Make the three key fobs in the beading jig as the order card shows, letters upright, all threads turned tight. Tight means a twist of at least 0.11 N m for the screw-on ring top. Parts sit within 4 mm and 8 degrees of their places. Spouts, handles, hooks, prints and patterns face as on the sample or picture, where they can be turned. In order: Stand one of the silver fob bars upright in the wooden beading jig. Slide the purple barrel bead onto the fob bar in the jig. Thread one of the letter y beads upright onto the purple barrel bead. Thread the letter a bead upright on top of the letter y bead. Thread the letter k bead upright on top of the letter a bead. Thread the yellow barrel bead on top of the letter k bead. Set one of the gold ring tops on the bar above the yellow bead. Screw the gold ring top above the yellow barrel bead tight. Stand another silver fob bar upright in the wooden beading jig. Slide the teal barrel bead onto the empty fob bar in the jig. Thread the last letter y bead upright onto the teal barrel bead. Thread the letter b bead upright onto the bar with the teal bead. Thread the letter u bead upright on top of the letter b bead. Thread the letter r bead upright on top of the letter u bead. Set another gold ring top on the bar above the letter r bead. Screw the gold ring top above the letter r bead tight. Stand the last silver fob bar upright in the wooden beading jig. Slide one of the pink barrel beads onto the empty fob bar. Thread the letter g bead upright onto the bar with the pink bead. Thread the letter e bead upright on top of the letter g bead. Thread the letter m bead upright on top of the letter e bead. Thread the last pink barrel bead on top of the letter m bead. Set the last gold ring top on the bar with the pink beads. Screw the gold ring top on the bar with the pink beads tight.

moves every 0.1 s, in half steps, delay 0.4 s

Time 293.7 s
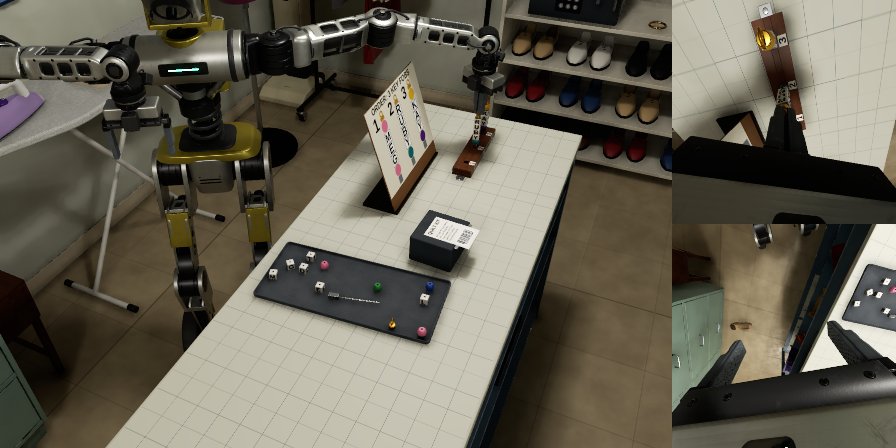C541 R388701545500600500600500506110e317649558 L595746655500600500559500419003e523681659

L500500500500600500500
L500500500500600500500
L500500500500600500500
L500500500500600500500
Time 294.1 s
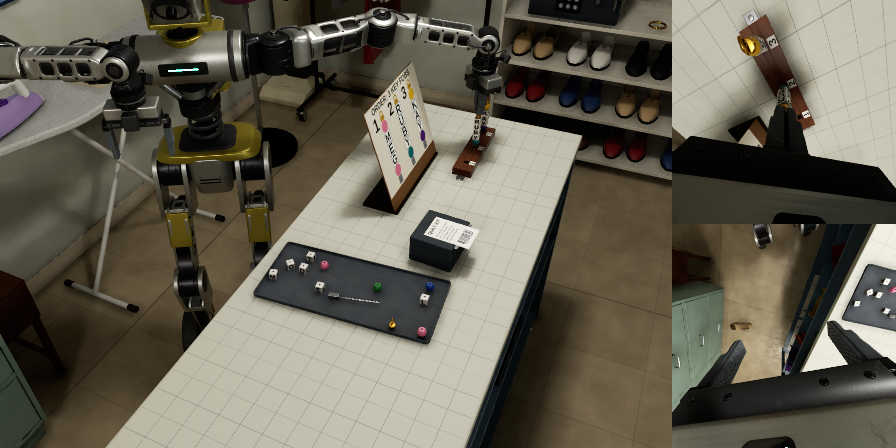C541 R388701545500600500600500506110e317649558 L595746655500600500532500405003e523681659

L500500500500600500500
L500500500500600500500
L500500500500602500500
L500500500500602500500
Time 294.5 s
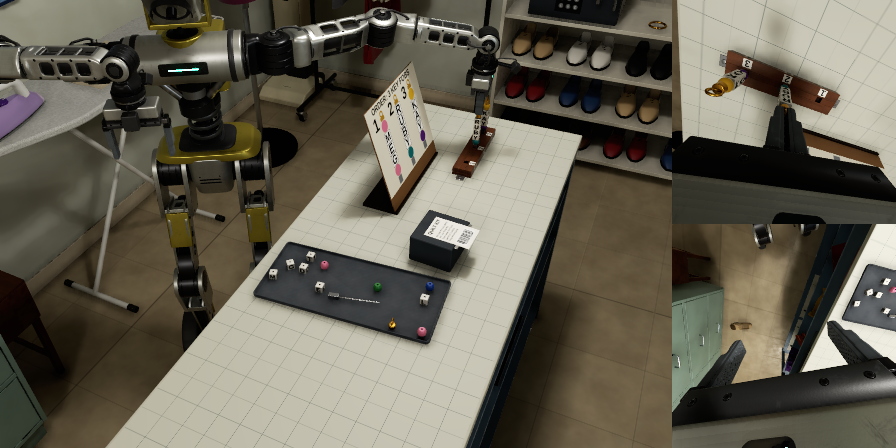C541 R388701545500600500600500506110e317649558 L595746655500600500460500409003e523681659

L500500500500600500500
Re500500498 L498500500500600500500e497514504
L498500500500600500500
L500500500500590502500
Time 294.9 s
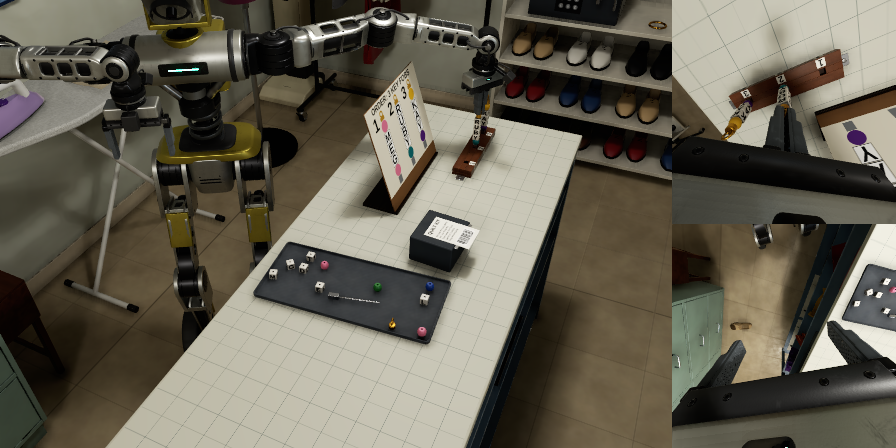C541 R388701545500600500600500506110e317649558 L595746655500600501408500461003e523681659

L500500500500572502500
L500500498500548500500
L498500500500522500500
hold
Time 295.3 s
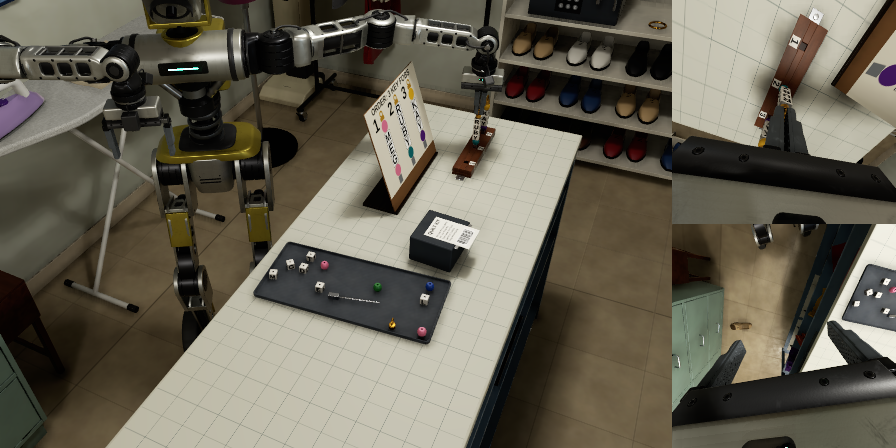C541 R388701545500600500600500506110e317649558 L595746655501600500406500533003e523683660

hold
L500500500500508502500
L500500500500516502500
L498500498500512500500
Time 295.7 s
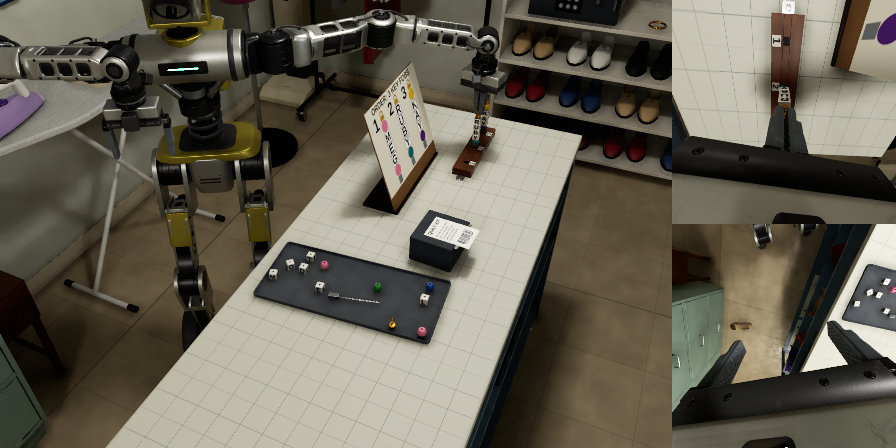C541 R388701545500600500600500506110e317649558 L595746655501600500419500559003e523683660

hold
hold
L500500500
hold
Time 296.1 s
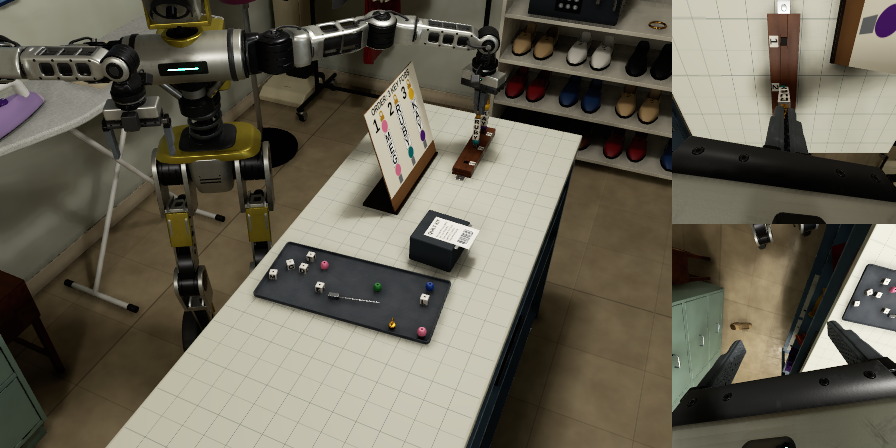C541 R388701545500600500600500506110e317649558 L595746655500600500424500565003e523683659

hold
L500500500500518502500
L500500500500532502500
L498500500500524500500
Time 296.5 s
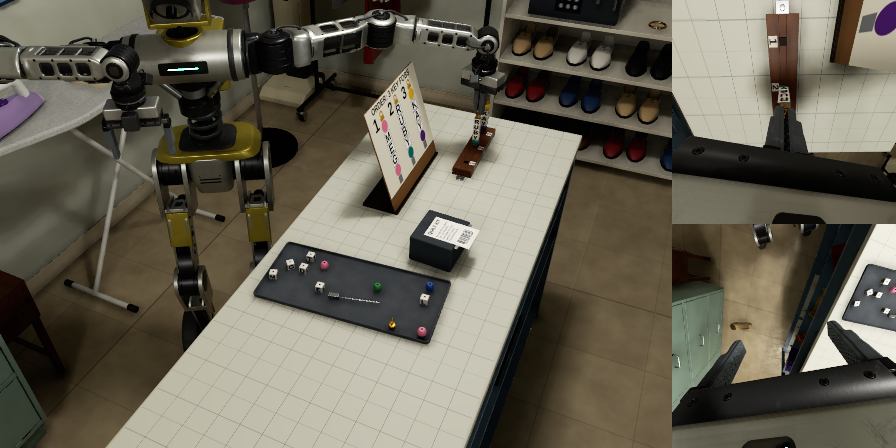C541 R388701545500600500600500506110e317649558 L595746655500600500424500565003e523682660

L498500500
hold
hold
L500500500500518502500
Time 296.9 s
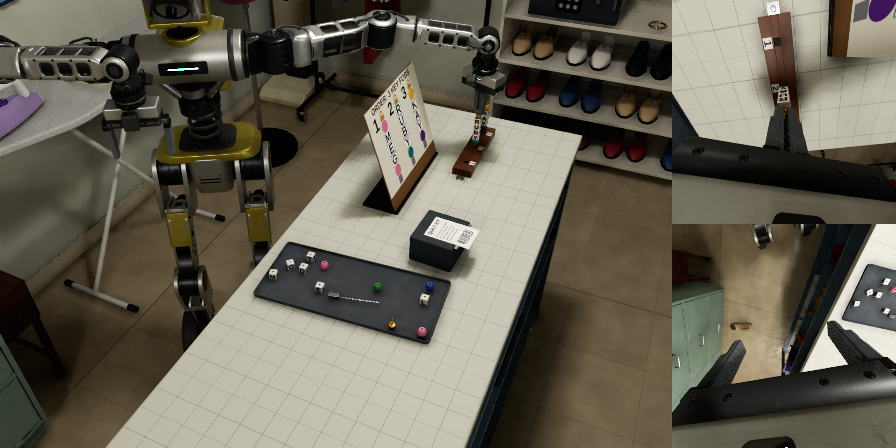C541 R388701545500600500600500506110e317649558 L595746655500600501434500575003e523683659

L500500500500532502500
L498500500500524500500
L498500500500510500500
hold
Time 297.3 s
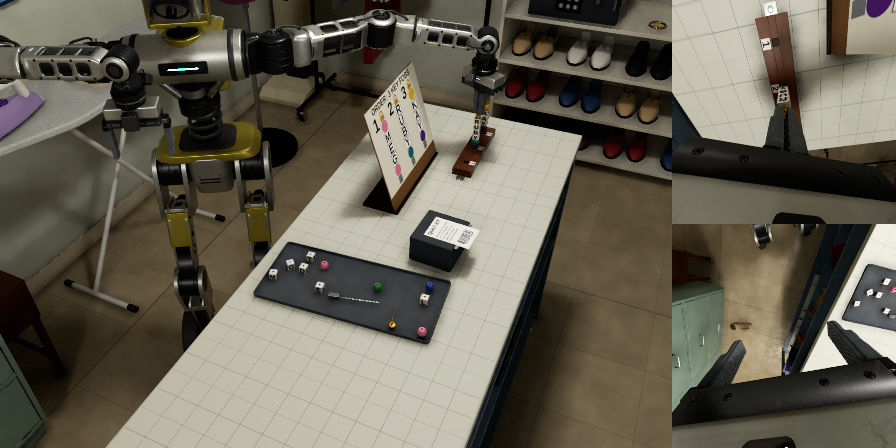C541 R388701545500600500600500506110e317649558 L595746655500600500436500577003e523682660

hold
L498500500500500502527
hold
hold
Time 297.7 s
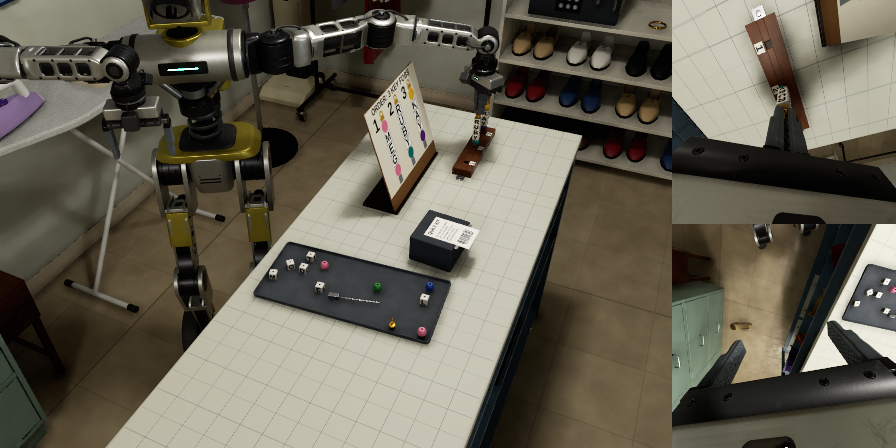C541 R388701545500600500600500506110e317649558 L595746655501600500448500586003e523682660

hold
hold
L500498500
L500496500
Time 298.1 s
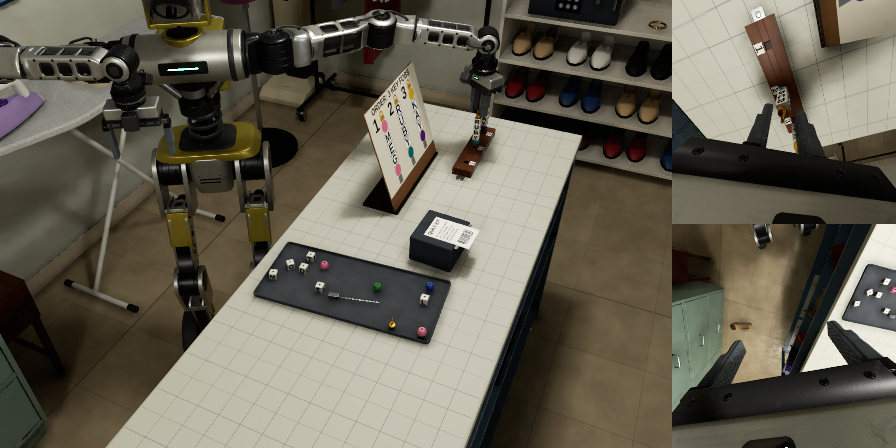C541 R388701545500600500600500506110e317649558 L594746655500600500448500586030e523682659

hold
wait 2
L500500500500452498500
L500500500500406498500e499504504
L500500500500390500500
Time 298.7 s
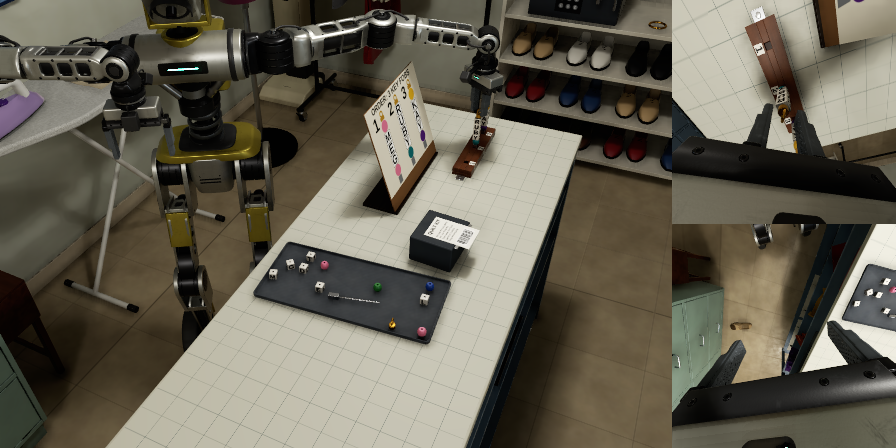C541 R388701545500600500600500506110e317649558 L594745655500600500448500586030e523682659

L502502500498388500500
L502502500500388500500
L500500500500388500500
L500500500500388500500e500500500
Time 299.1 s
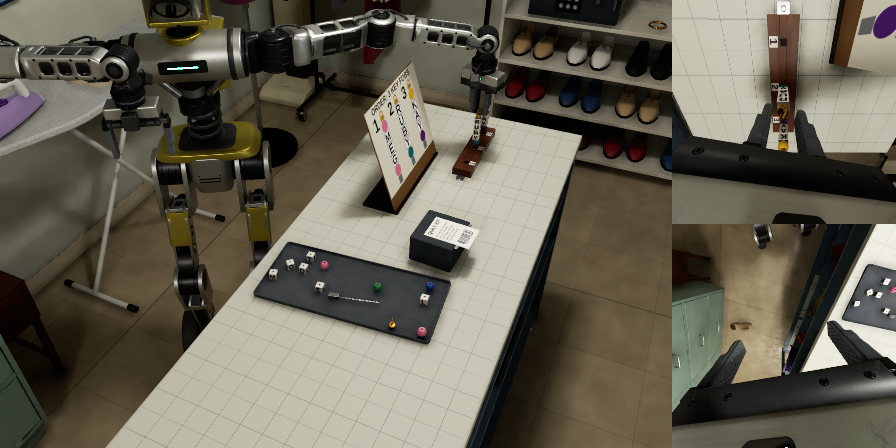C541 R388701545500600500600500506110e317649558 L594745655500600500417500555030e523682660

L500500500500388500500
L500500498500388500500
L500500500500388500500e500504500
L500500500500388500500
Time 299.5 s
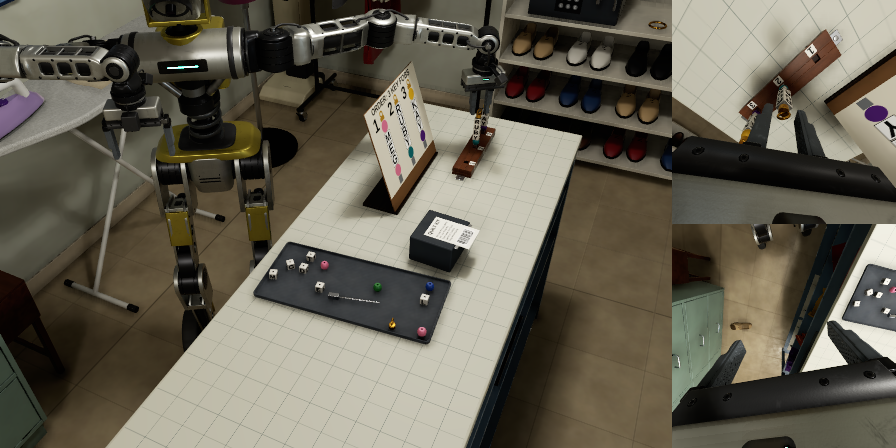C541 R388701545500600500600500506110e317648558 L595746655500600500403500475030e523682659

L500500502500388500500
L500500502500388500500
L498500500500390500500
L500500500500402500500
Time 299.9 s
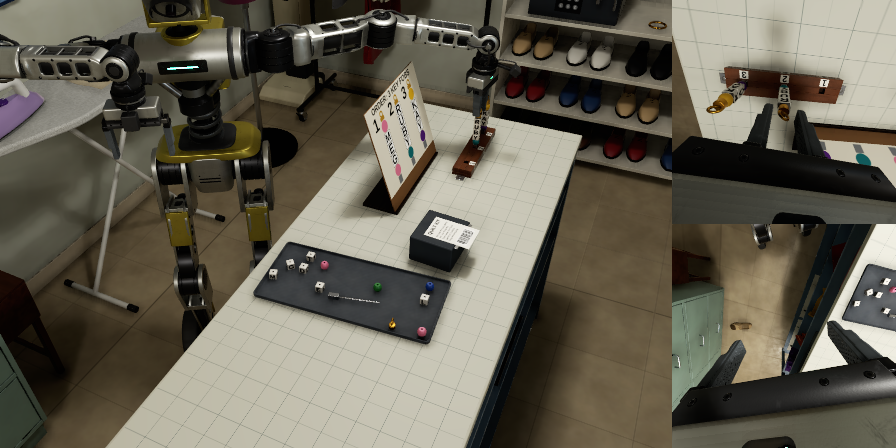C541 R388701545500600500600500506110e317649558 L595746655500600500454500411030e523682659

L500500498500422500500
L500500498500456500500
L500500500500484500500
hold
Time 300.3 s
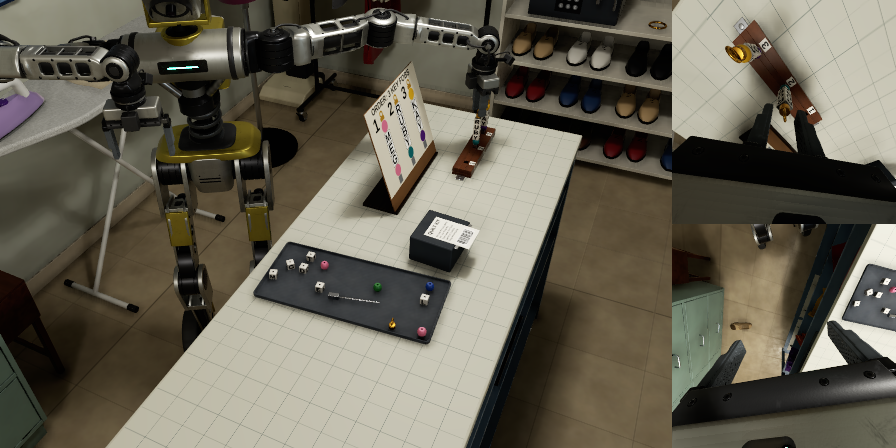C541 R388701545500600500600500506110e317649558 L594746655500600500533500406030e523681659

hold
L500500500500502500470
hold
hold
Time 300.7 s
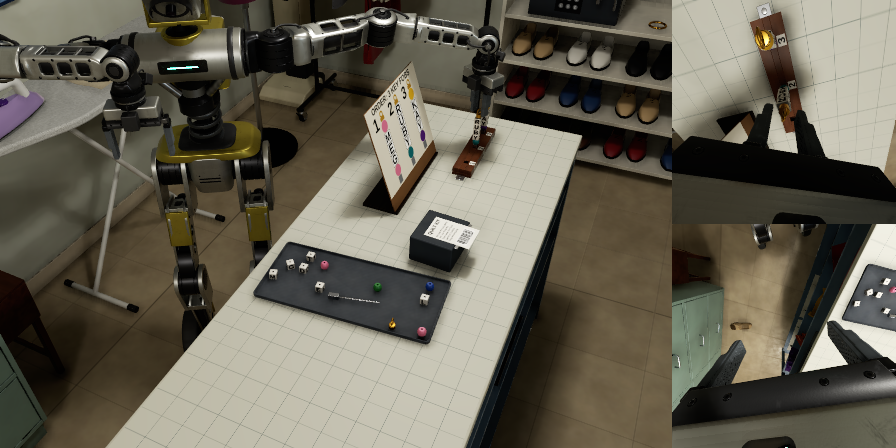C541 R388701545500600500600500506110e317649558 L595746655500600500558500419030e523681659

hold
L500500500500506500500
L500500500500540500500e498510502
L500500500500578500500
L500500500500596500500
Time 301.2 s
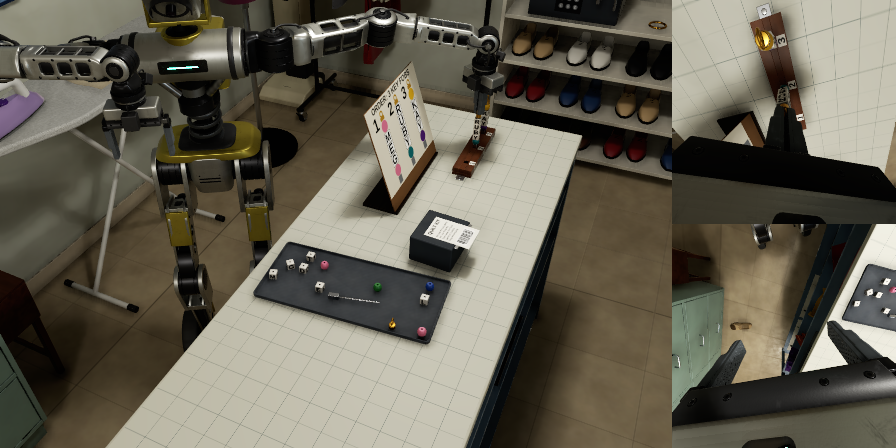C541 R388701545500600500600500506110e317649558 L595746655500600500558500418003e523681659

L500500500500600500500
L500500500500600500500
L500500500500600500500
L500500500500600500500
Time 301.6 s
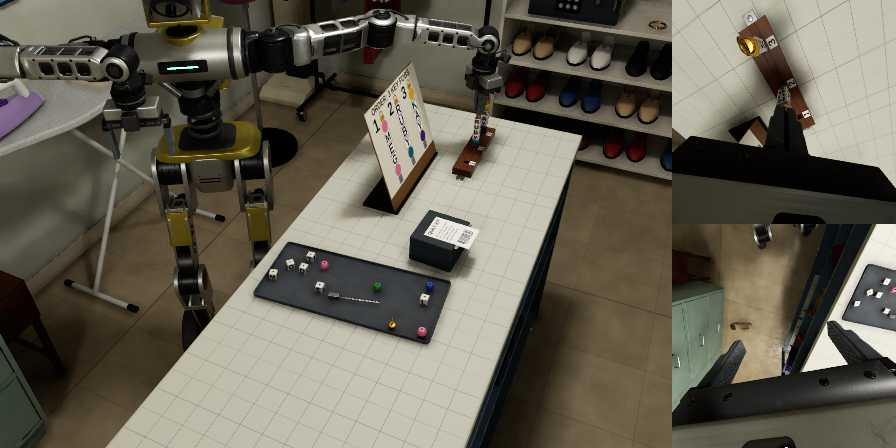C541 R388701545500600500600500506110e317649558 L595746655500600500531500405003e523682659

L500500500500600500500
L500500500500600500500e498506502
L500500500500600500500
L500500500500600500500
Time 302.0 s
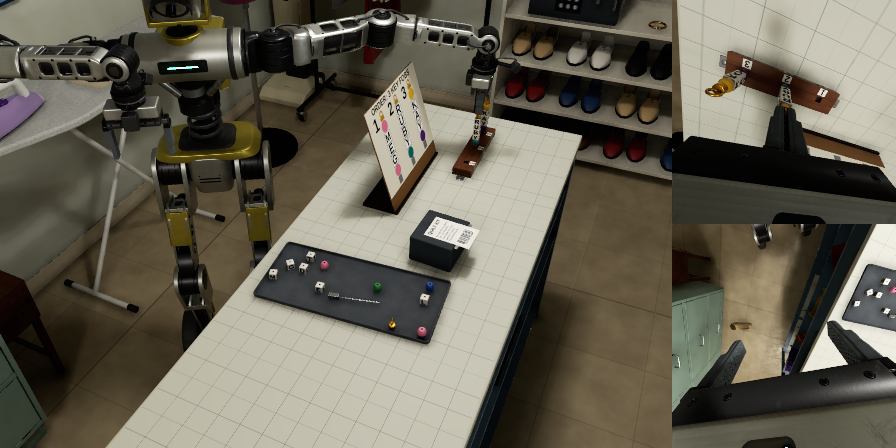C541 R388701545500600500600500506110e317649558 L595746655500600500459500409003e523682659

L500500500500600500500
L498500500500600500500
L498500500500596500500
L500500500500582500500e500506500
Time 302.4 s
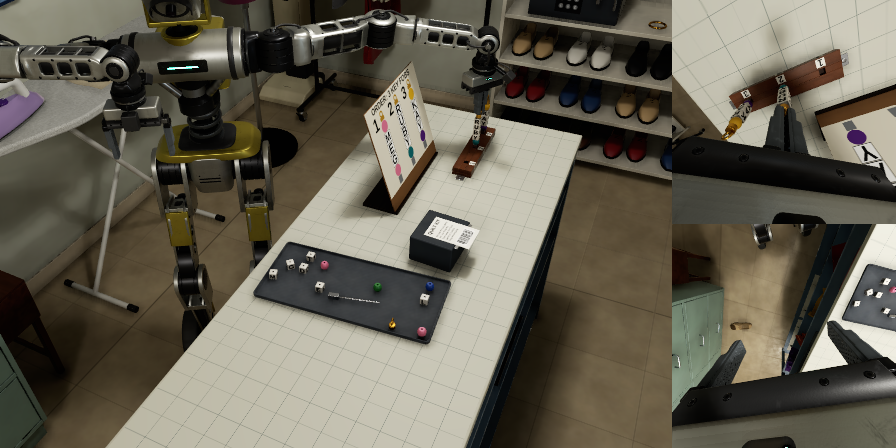C541 R388701545500600500600500506110e317649558 L595746655500600500408500461003e523682659

L500500500500562502500
L500500500500534502500
hold
L498500500500502500500
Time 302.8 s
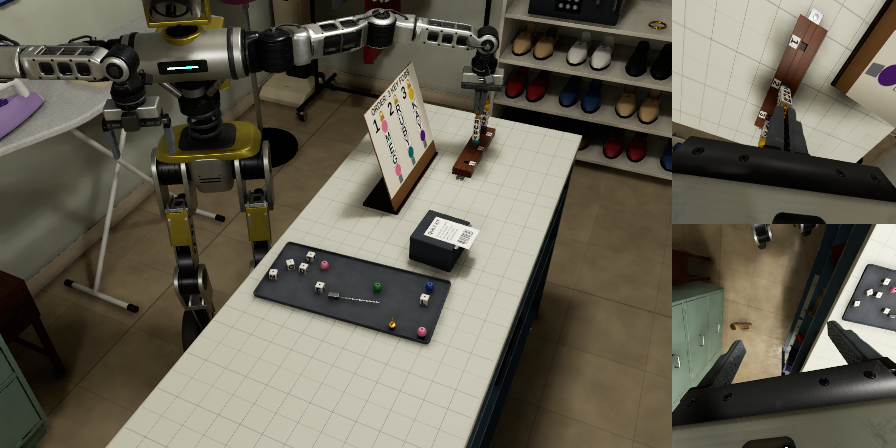C541 R388701545500600500600500506110e317649558 L595746655501600500406501533003e523682660

hold
hold
L500500500500508502500
L500500498500516502500
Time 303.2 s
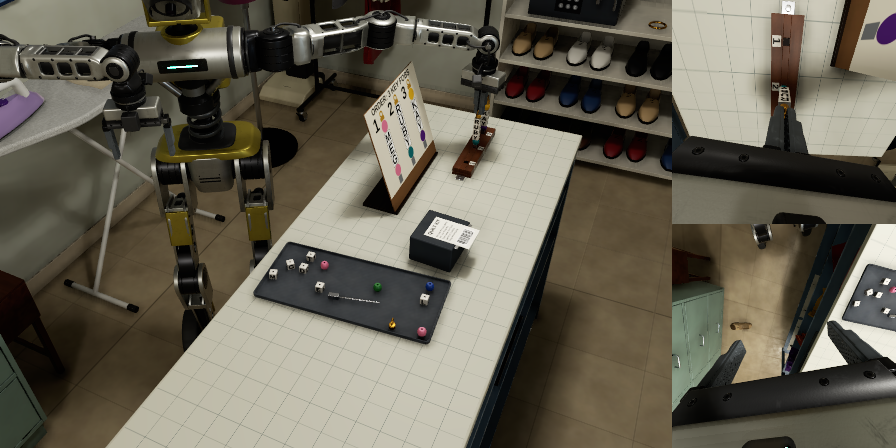C541 R388701545500600500600500506110e317648558 L595746655500600500419500559003e523683659

L500500498500512500500
L498500500
hold
hold
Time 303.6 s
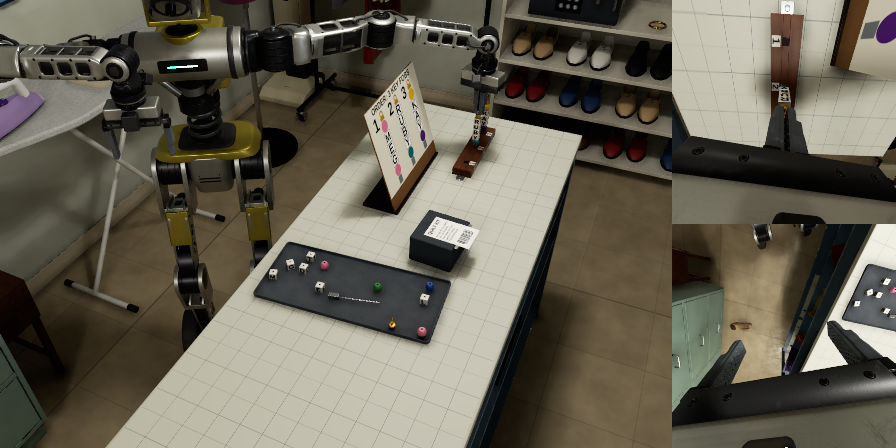C541 R388701545500600500600500506110e317648558 L595746655500600500421500561003e523683659

L500500500500518502500
L500500500500532502500
L498500498500524500500
L498500500
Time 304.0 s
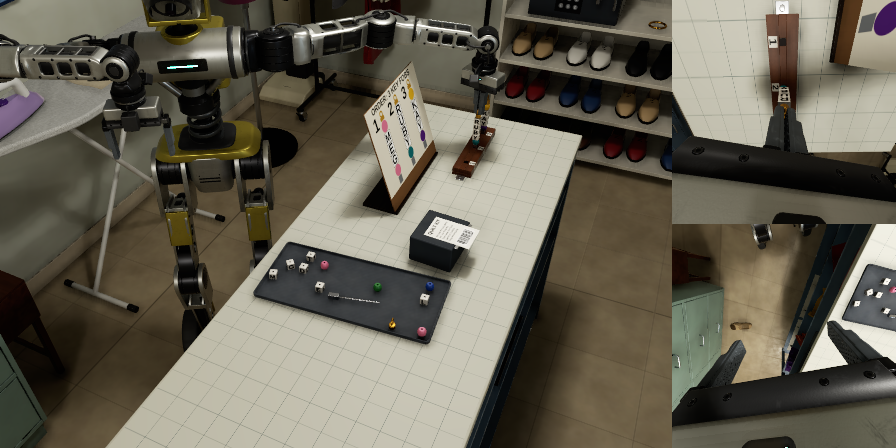C541 R388701545500600500600500506110e317648558 L595746655501600500424500565003e523683660

hold
hold
hold
L500498500500500502527
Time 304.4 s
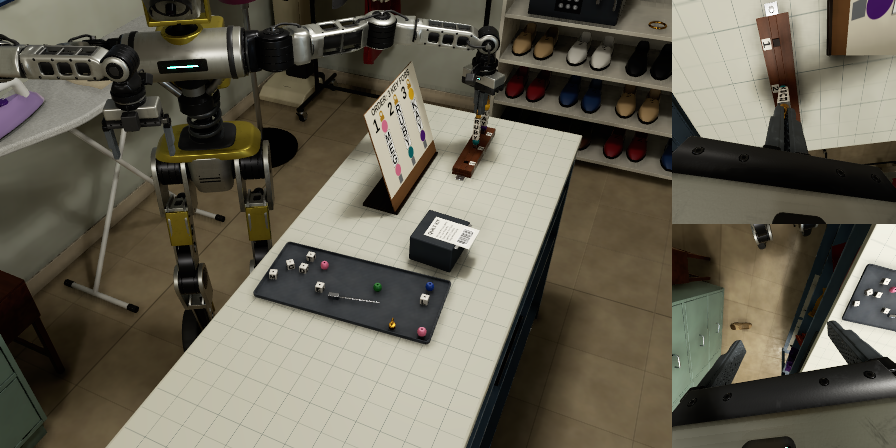C541 R388701545500600500600500506110e317648558 L595746655500600500435500576003e523683660

L500496500
hold
hold
L500500500
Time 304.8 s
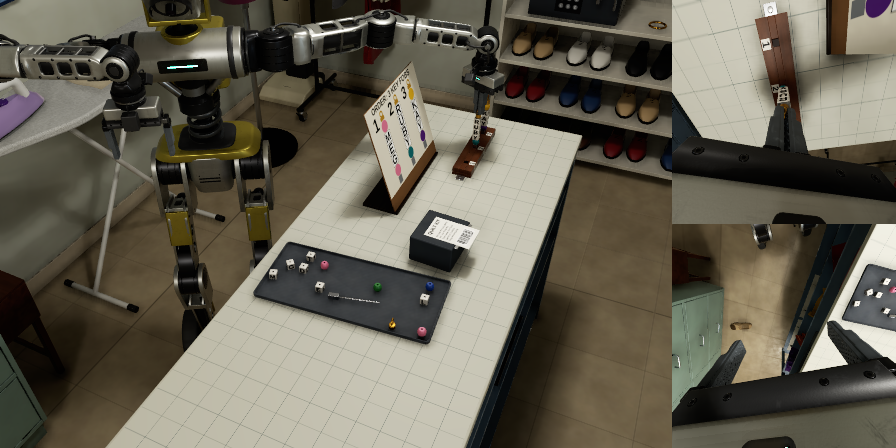C541 R388701545500600500600500506110e317648558 L595746655500600500435500576008e523683660

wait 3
L500500500500454500500
L500500500500408500500
L500500500500390500500e495502503
L500500500500388500500
L500502500500386500500
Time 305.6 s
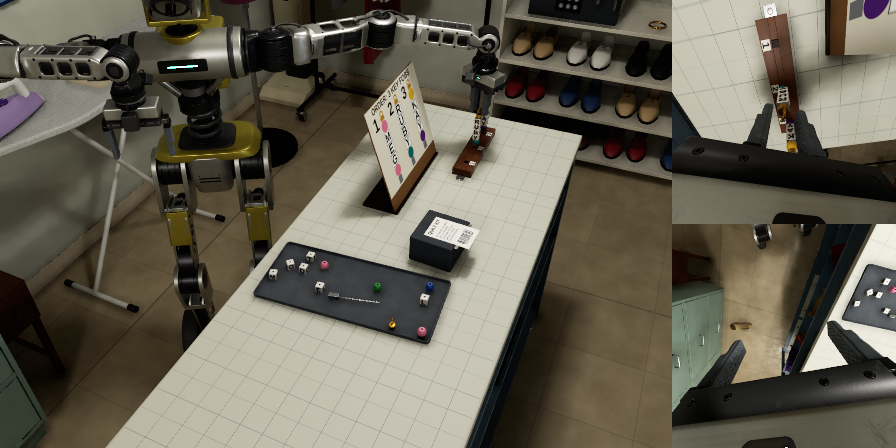C541 R388701545500600500600500506110e317648558 L595745655500600500435500576030e523682659

L500500500500388500500
L500500500500388500500e502502500
L500500500500388500500
L500502500500388500500
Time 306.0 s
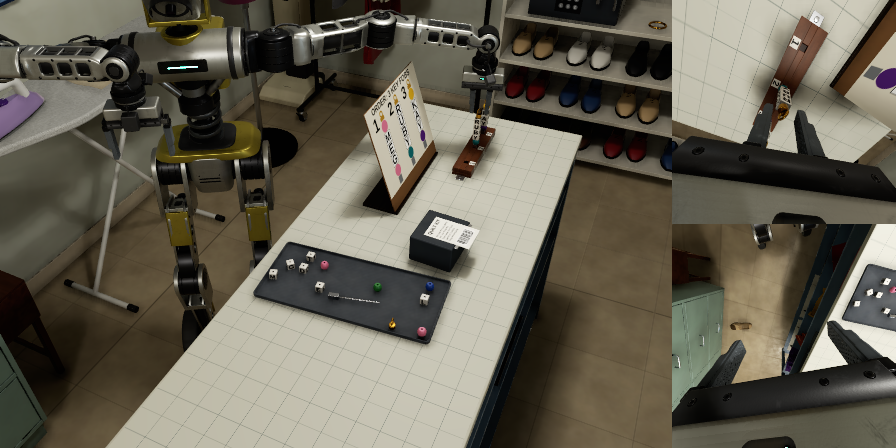C541 R388701545500600500600500506110e317649558 L595745655500600500401500512030e523682659

L500502500502388500500
L500500500500388500500
L500500500500388500500e500502500
L500500500500388500500
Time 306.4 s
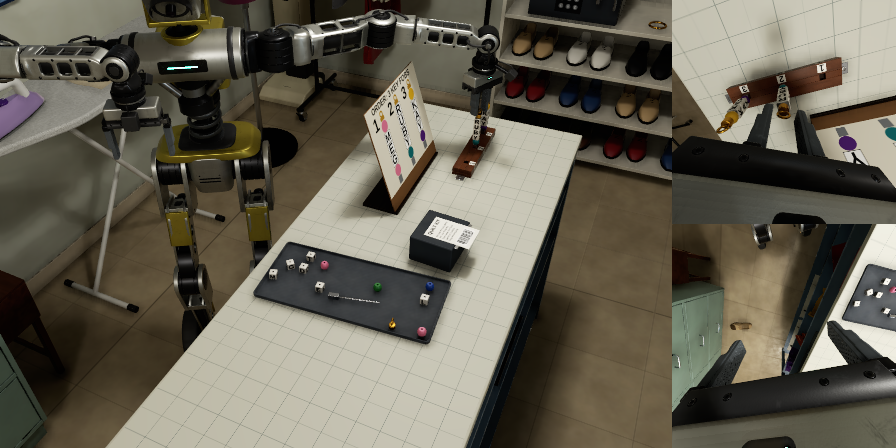C541 R388701545500600500600500506110e317649558 L595745655500600500425500434030e523682659

L500500498500390500500
L500500500500402500500
L500500500500420500500
L500500500500454500500
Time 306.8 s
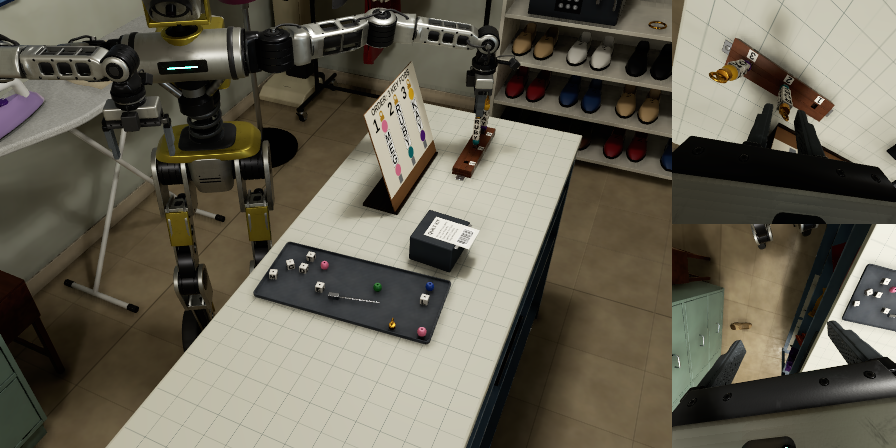C541 R388701545500600500600500506110e317649558 L595746655500600500499500400030e523682659

L500500500500484500500
hold
hold
L500500500500500500470
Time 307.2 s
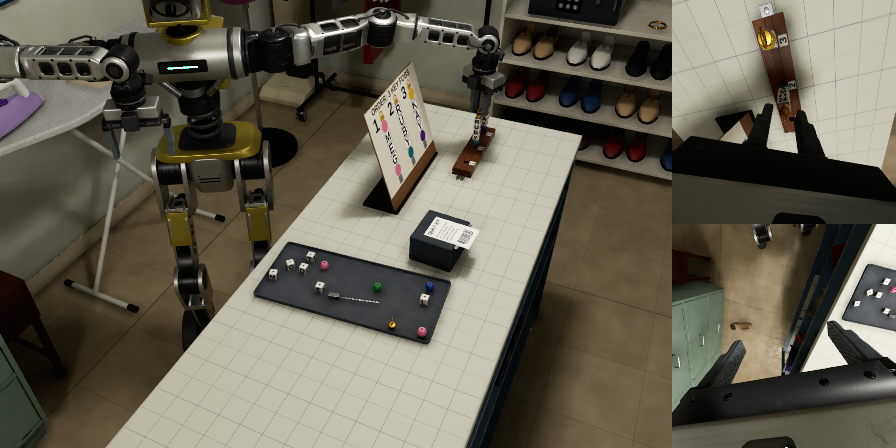C541 R388701545500600500600500506110e317649558 L595746655500600500565500424030e523681659

hold
hold
hold
L500500500500508500500
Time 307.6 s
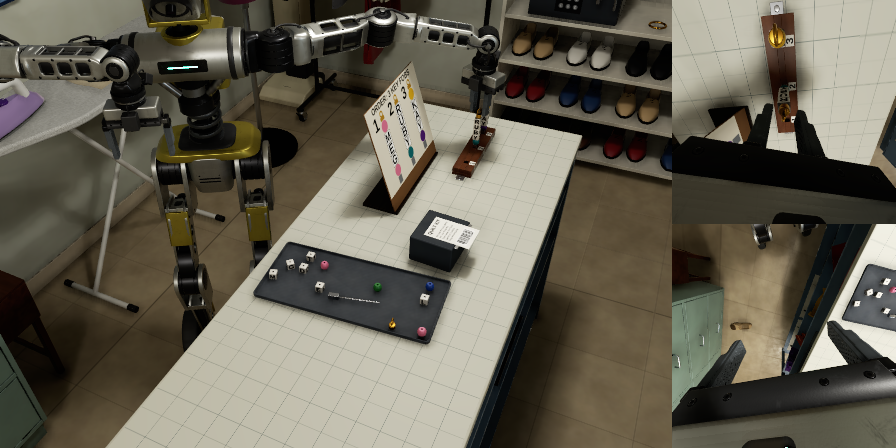C541 R388701545500600500600500506110e317649558 L595746655500600500571500429030e523681659

L500500500500544500500e498508502
L500500500500584500500
L500500500500602500500
L500500500500606500500
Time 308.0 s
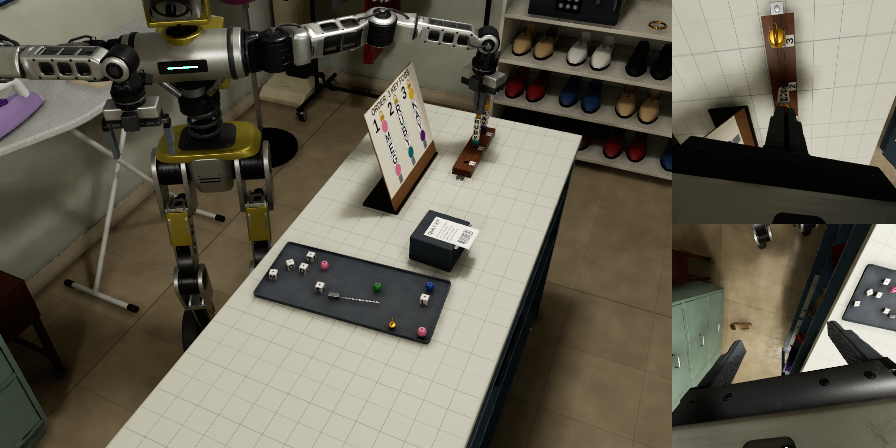C541 R388701545500600500600500506110e317649558 L595746655500600500571500429003e523681659

L500500500500606500500
L500500500500606500500
L500500500500606500500e498506502
L500500500500606500500
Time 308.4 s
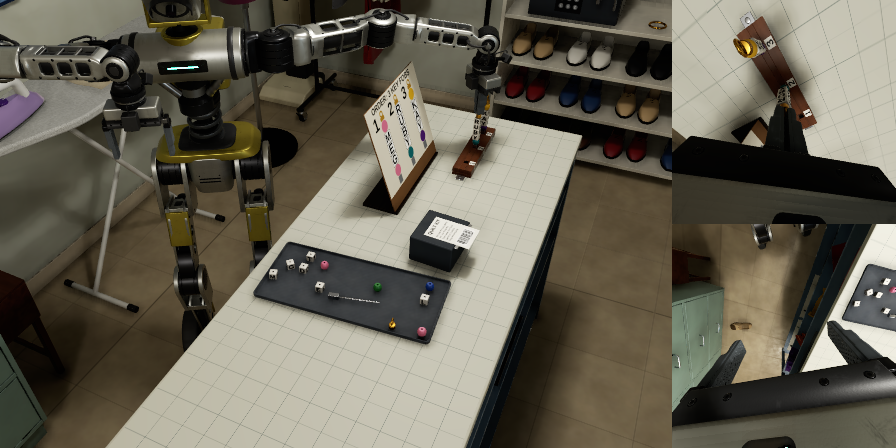C541 R388701545500600500600500506110e317649558 L595746655500600500527500404003e523682659

L500500500500606500500
L500500500500608500500
L500500500500608500500
L500500500500606500500
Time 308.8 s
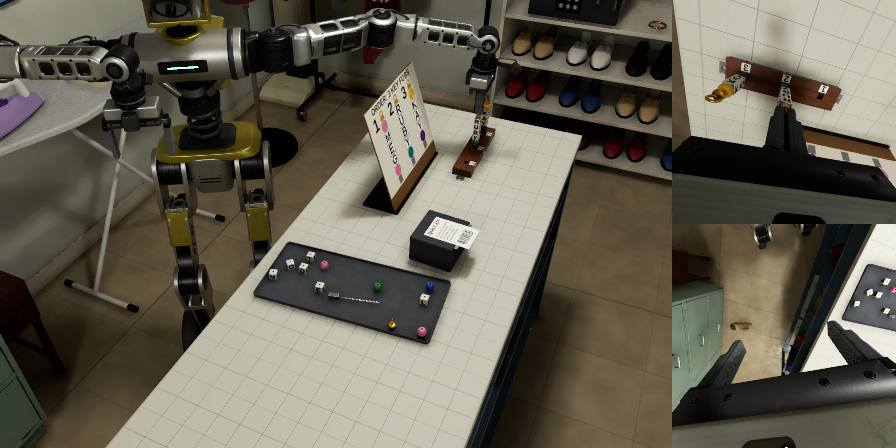C541 R388701545500600500600500506110e317649558 L595746655500600500450500413003e523682659

L500500500500606500500e502508500
L500500500500602500500
L498500500500586500500
L498500500500564500500
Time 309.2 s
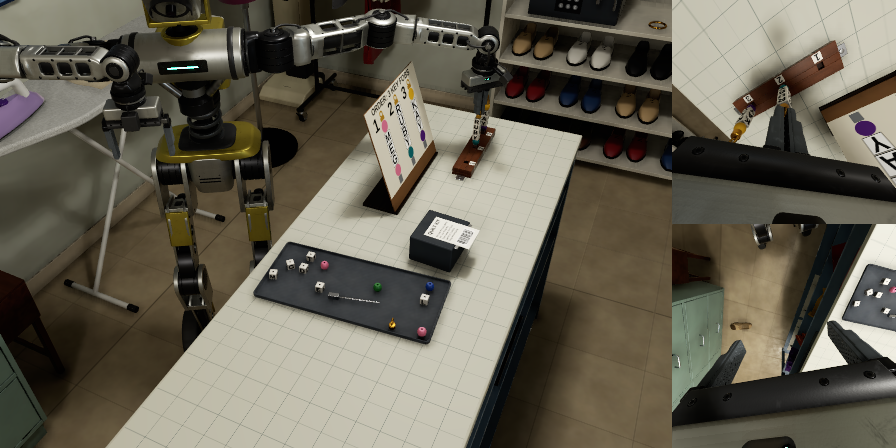C541 R388701545500600500600500506110e317649558 L595746655500600500403500475003e523682659

L500500500500536502500
L500500500
hold
hold
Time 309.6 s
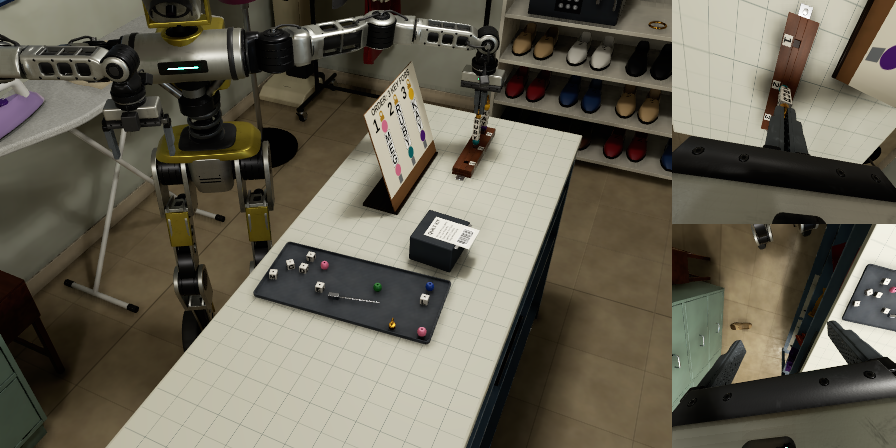C541 R388701545500600500600500506110e317649558 L595746655501600500411500546003e523683660

L500500500500496500500
L500500500500490500500
L500500500500486500500
L498500500500486500527
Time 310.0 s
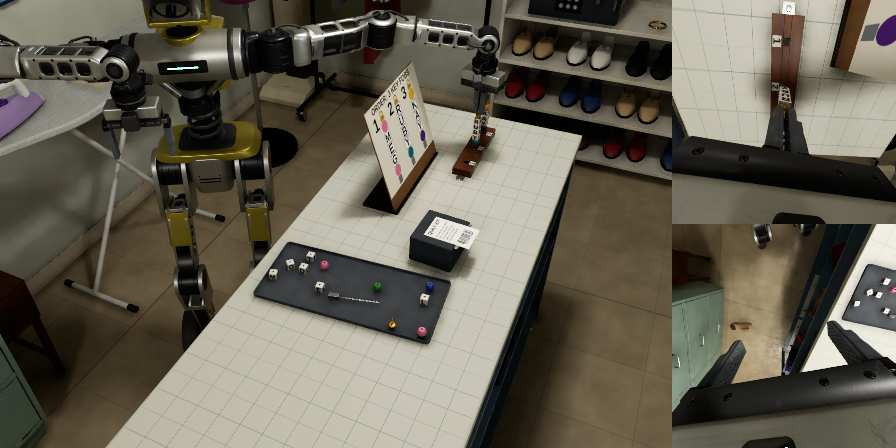C541 R388701545500600500600500506110e317649558 L595746655500600500419500558004e523683659

L498500500500492500500
L500500500
hold
L500498498
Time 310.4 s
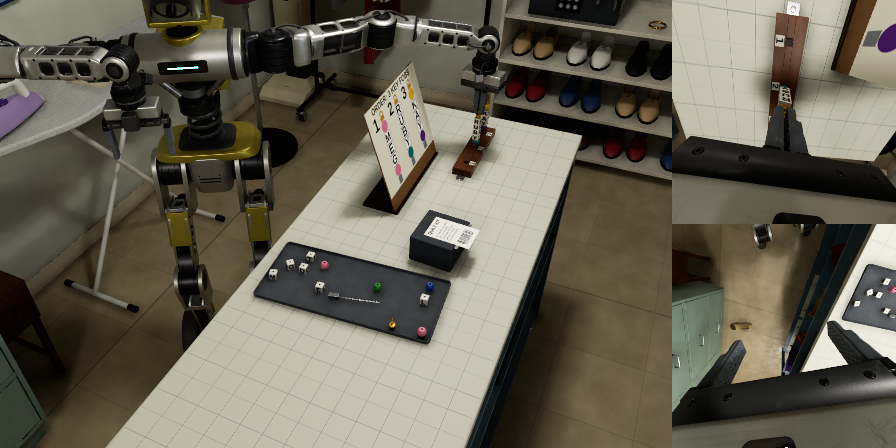C541 R388701545500600500600500506110e317649558 L595746655500600500415500552003e523683659

L500484500
L498466498
L493450482498508500500
L485440461495514503500
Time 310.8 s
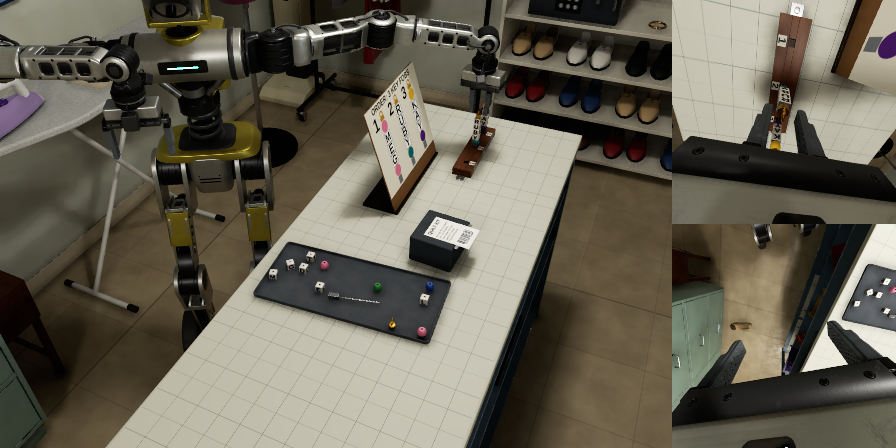C541 R388701545500600500600500506110e317649558 L595746655500600500413500549031e523683659

L470438441491512506500e493482515
L458444433486510510500
L459460447488510508500
L469478468493508507500
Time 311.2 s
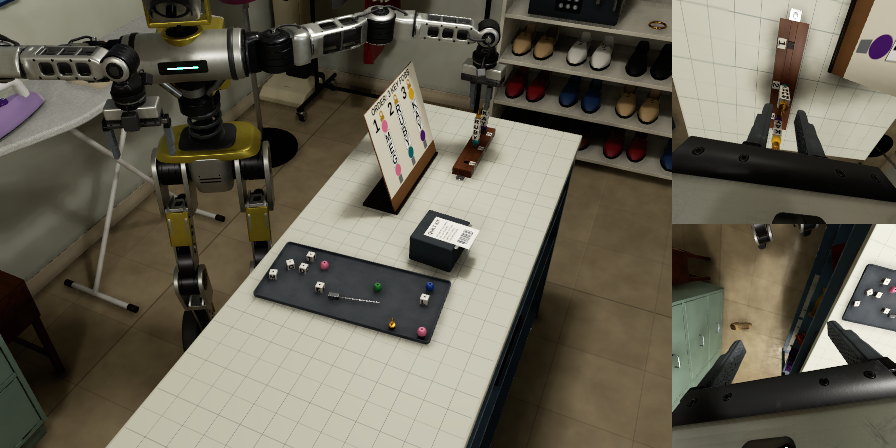C541 R388701545500600500600500506110e317649558 L594739653500600499414500551031e522679661

L483492484
hold
hold
hold
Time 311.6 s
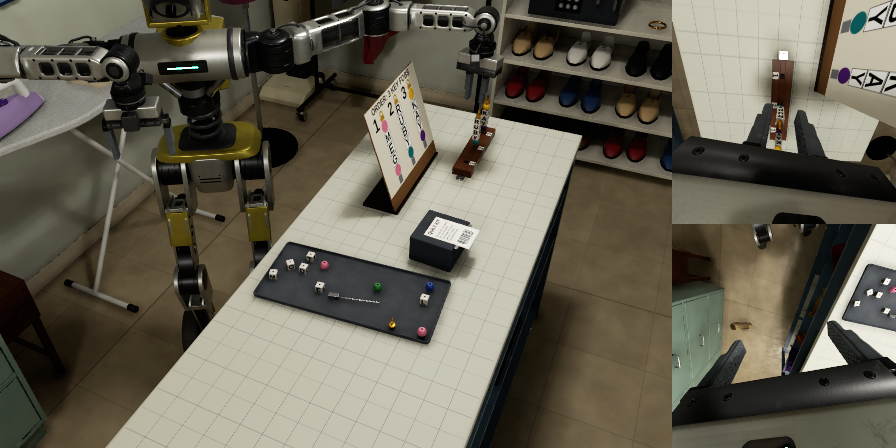C541 R388701545500600500600500506110e317649558 L587727641495600492419500558031e520676665

B500500495
B500500481
L501500496 B500500463
R498500500 B500500449
